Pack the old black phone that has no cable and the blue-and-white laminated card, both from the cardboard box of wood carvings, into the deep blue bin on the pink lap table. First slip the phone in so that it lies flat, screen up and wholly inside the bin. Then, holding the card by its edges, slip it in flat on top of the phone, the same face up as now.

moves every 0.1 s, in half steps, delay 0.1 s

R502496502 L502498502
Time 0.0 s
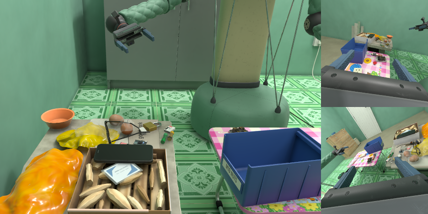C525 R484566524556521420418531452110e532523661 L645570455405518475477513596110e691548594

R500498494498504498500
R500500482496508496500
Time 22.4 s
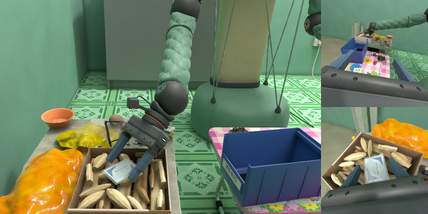C525 R481609384445565448431500573080e527532532 L645570455405518475477513596110e691548595

hold
R500494502500500500497
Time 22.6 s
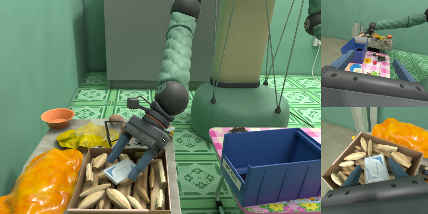C525 R481609384445565448431500573077e527532532 L645570455405518475477513596110e691548595

hold
R500496500500500500497
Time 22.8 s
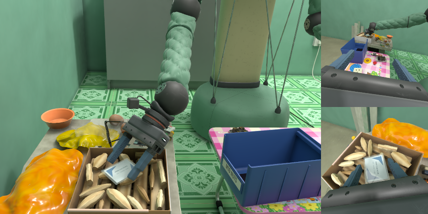C525 R481609384445565448431500573074e527532532 L645570455405518475477513596110e691548595

hold
R502494502500500500497
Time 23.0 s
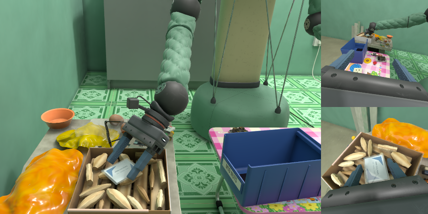C525 R481609384445565448431500573071e527532531 L645570455405518475477513596110e691548595

Re494494492
R500496502500500500497
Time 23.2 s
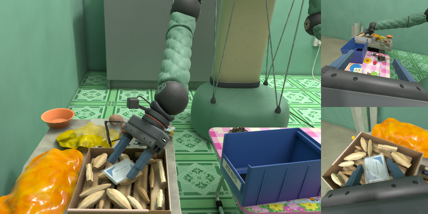C525 R481609384445566448431500573068e527532532 L645570455405518475477513596110e691548595

hold
R502496500500500500497
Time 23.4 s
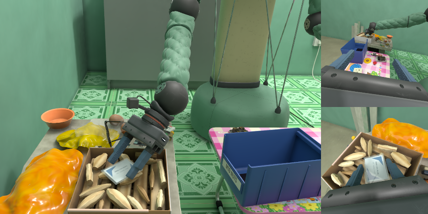C525 R481609384445566448431500573065e525532532 L645570455405518475477513596110e691548595

hold
R500494502500500500497
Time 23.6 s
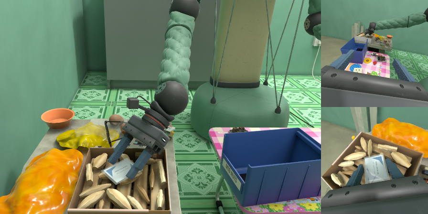C525 R481609384445566448431500573064e526532531 L645570455405518475477513596110e691548595

hold
hold
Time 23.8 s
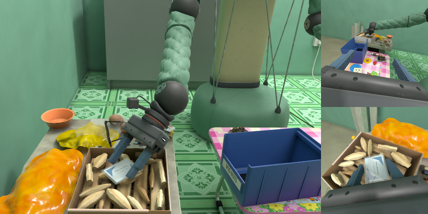C525 R481609384445566448431500573064e526532531 L645570455405518475477513596110e691548595

R502496500
hold
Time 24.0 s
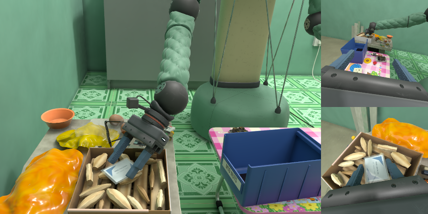C525 R481609384445566448431500573064e525532532 L645570455405518475477513596110e691548595

hold
R500478502
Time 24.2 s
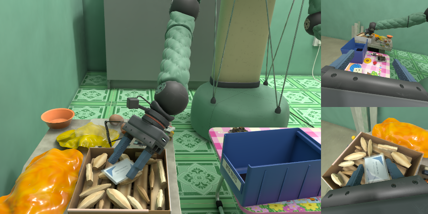C525 R481609384445566448431500573064e526532531 L645570455405518475477513596110e691548595

R502458502
R510440502
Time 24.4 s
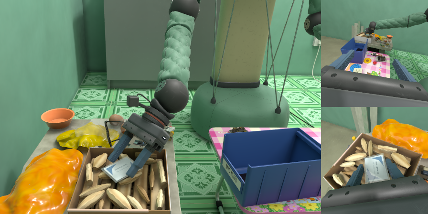C525 R481606384445566448431500573064e525532532 L645570455405518475477513596110e691548595

R522432502
R524440504e500506510
